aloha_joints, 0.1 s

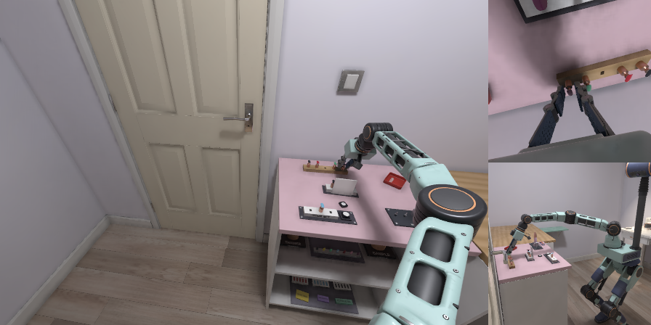R joints -132 -77 -102 49 -75 58 5, 786 -289 48, 53 -4 -85, 8 100 0, 25. Torso joints 230. Base. Camera 8 140 584, 82 5 -57, 6 -100 0
[-2.296, -1.344, -1.783, 0.861, -1.303, 1.008, 0.085, 0.18, 0.230, 0.000, 0.000, 0.000]

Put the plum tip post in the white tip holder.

[-2.297, -1.329, -1.824, 0.868, -1.264, 0.987, 0.082, 0.18, 0.230, 0.000, 0.000, 0.000]
